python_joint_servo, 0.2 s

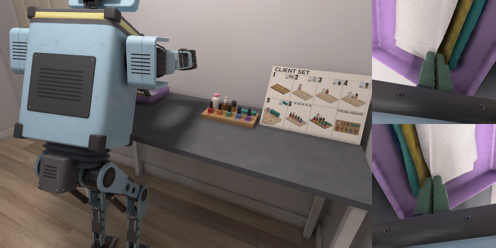R joints 109 13 -101 102 52 -87 16, 514 -17 841, 47 -10 -88, 86 -17 48, 2. L joints 99 46 -86 110 51 -68 -33, 564 190 844, 47 -10 -87, -86 18 -49, 2. Torso joints 405. Base. Camera -729 -581 1314, 86 22 -45, 25 -97 1
right.servo_j([1.900, 0.228, -1.758, 1.783, 0.903, -1.512, 0.271])
right.gripper.move(0.002)
left.servo_j([1.719, 0.808, -1.508, 1.914, 0.883, -1.188, -0.568])
left.gripper.move(0.002)
torso.move(0.405)
base.move(0.000, 0.000, 0.000)

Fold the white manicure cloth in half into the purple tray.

right.servo_j([1.901, 0.229, -1.757, 1.792, 0.902, -1.518, 0.278])
right.gripper.move(0.000)
left.servo_j([1.740, 0.813, -1.532, 1.923, 0.888, -1.180, -0.554])
left.gripper.move(0.000)
